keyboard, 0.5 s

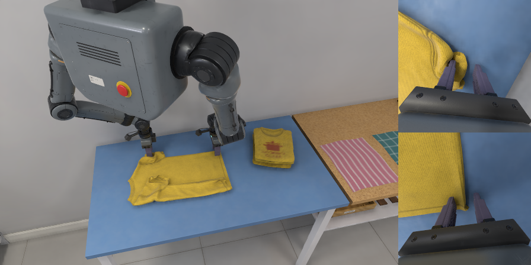R 47 1078 1015, 0 100 0, -20 0 98, 39. L -300 1070 1010, 0 100 0, -11 0 99, 39. Base. Camera 1895, -3 68 73, 100 4 0

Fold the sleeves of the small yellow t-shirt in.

R> d1 f1 s6 x26 L> x26
